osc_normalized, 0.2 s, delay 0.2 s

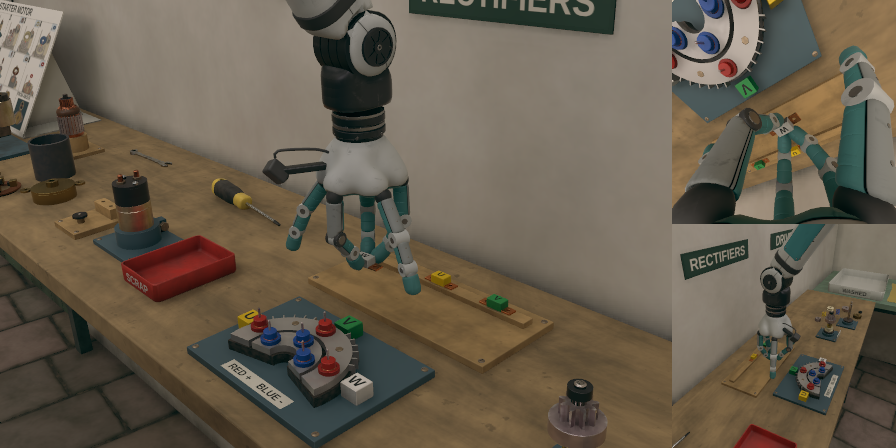R 598 23 905, 1 0 -100, 98 19 1, 13, tips 0 -14 146, 93 -30 144, 7 12 146, -8 12 146, -95 -30 143. Camera 98 -645 1309, 52 76 -40, 81 -59 -5

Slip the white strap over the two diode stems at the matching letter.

[-0.244, -0.159, 0.001, 0.008, -0.007, 0.085, 1.00, 0.000, 0.000, 0.000, 0.000, 0.000, 0.000, 0.000, 0.000, 0.000, 0.000, 0.000, 0.000, 0.000, 0.000, 0.000]
